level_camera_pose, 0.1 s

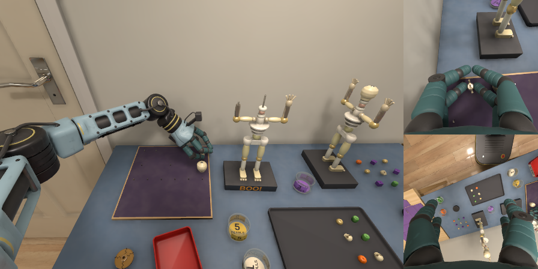R 375 105 126, 0 100 0, -94 0 34, 112, tips 19 -66 131, 19 66 131, -19 66 131, -19 -66 131. L 13 441 486, 69 72 -6, -8 0 -100, 1, tips 19 10 129, 19 -7 129, -19 -14 130, -19 12 130. Base. Head 20 37. Camera 482, 0 61 79, 100 0 0
R594526282500600500406500534112t500500500i500500500m500500500r500500500 L503610372569572494492500400001t500500500i500500500m500500500r500500500 B500500500 E500500

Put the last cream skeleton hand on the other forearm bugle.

L503600371569572494492500400000i500500499m500504498r500496499
